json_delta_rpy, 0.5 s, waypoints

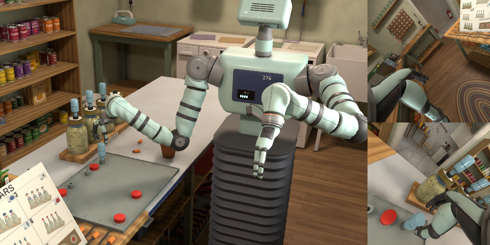R 203 -616 125, -1 0 -100, -37 -93 0, 46, tips 12 10 104, 18 68 105, 3 69 105. L 555 109 322, 0 0 -100, -100 0 0, 81, tips 13 10 103, 18 -89 104, 3 -90 105. Base. Camera 1640 263 901, -87 -31 -39, -34 94 2

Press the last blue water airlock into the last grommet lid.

{"right": {"position": {"x": 0.1, "y": -0.8, "z": -27.9}, "rotation": {"roll": 0.5, "pitch": -0.3, "yaw": 0.5}, "grip": 0.41, "thumb": {"thumb_x": 0.0, "thumb_y": 10.0, "thumb_z": 0.0}, "index": {"index_x": 0.0, "index_y": -8.0, "index_z": 0.0}, "middle": {"middle_x": 0.0, "middle_y": -8.0, "middle_z": 0.0}}, "left": {"position": {"x": 0.0, "y": 0.2, "z": -0.2}, "rotation": {"roll": 0.0, "pitch": -0.1, "yaw": 0.0}}, "base": {"forward": 0.2, "left": 0.0, "turn_left": 0.0}}
